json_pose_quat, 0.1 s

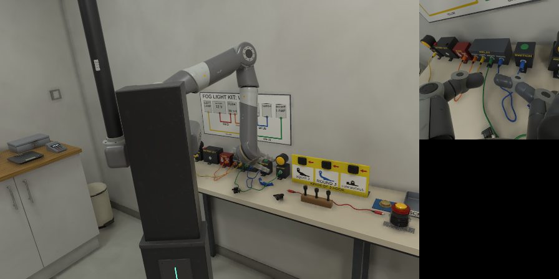R 441 -295 151, 89 -1 -45, -21 -90 -39, 15, tips 0 -20 158, 30 124 157, 0 18 160, -30 122 159. Base. Camera -985 -242 733, 95 9 -31, 6 -99 -10
{"arm": {"position": [0.441, -0.295, 0.151], "rotation": [0.112, -0.828, 0.195, -0.513], "gripper": 0.015, "thumb": [0.000, -0.020, 0.158], "index": [0.030, 0.124, 0.157], "middle": [0.000, 0.018, 0.160], "ring": [-0.030, 0.122, 0.159]}, "base": [0.000, 0.000, 0.000]}

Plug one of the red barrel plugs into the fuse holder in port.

{"arm": {"position": [0.396, -0.341, 0.156], "rotation": [0.080, -0.796, 0.258, -0.541], "ring": [-0.030, 0.126, 0.156]}}
